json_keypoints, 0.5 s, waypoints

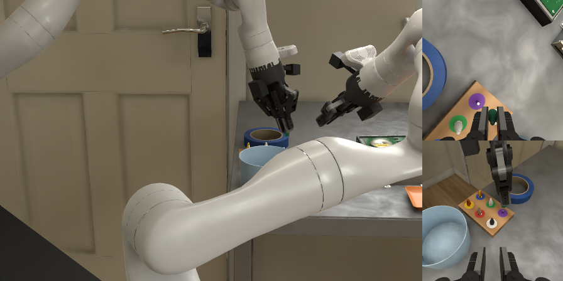R 701 -62 153, 0 73 -68, 100 1 1, 16. L 723 87 98, 19 -28 -94, 1 -96 29, 9. Camera -395 -948 633, 61 71 -36, 75 -66 -1
{"right": {"points": [701.4, -149.6, 234.7, 683.1, -61.8, 153.0, 718.7, -61.4, 153.2]}, "left": {"points": [700.8, 121.4, 210.8, 723.4, 73.4, 102.2, 723.1, 101.0, 93.8]}}

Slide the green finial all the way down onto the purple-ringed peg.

{"right": {"points": [701.4, -149.7, 234.6, 683.1, -61.9, 152.9, 718.8, -61.5, 153.1]}, "left": {"points": [704.9, 89.2, 202.0, 725.7, 75.9, 83.8, 725.3, 102.2, 83.7]}}
